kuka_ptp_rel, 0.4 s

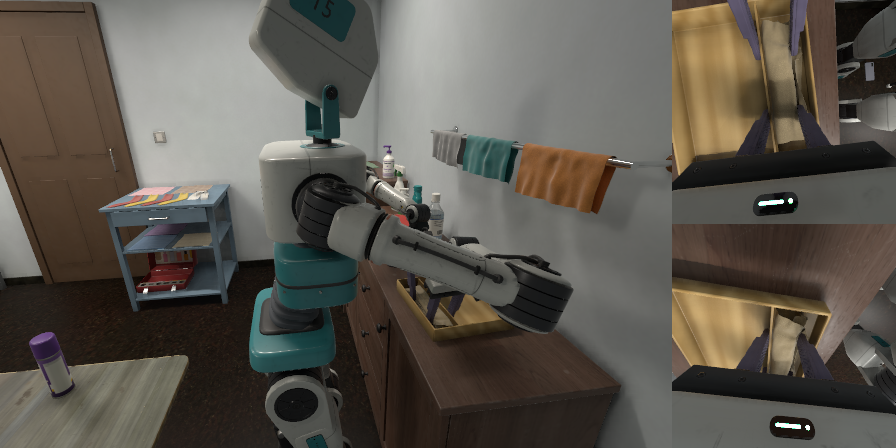R joints 73 31 -98 108 -107 60 -14, 387 -21 23, 1 31 -95, -100 -4 -3, 51. L joints 67 45 -92 112 -105 63 -20, 383 96 22, -1 -31 -95, -100 -5 3, 49. Torso joints 396. Base. Camera -10 -725 588, 14 93 -35, 99 -15 -2

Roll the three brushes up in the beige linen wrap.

R: PTP_REL {A1 0.11, A2 0.08, A3 0.04, A4 0.19, A5 0.10, A6 0.07, A7 -0.13}
R: GRIP(57.0)
L: PTP_REL {A1 -0.02, A2 0.24, A3 -0.04, A4 0.51, A5 -0.25, A6 0.00, A7 0.30}
L: GRIP(54.9)
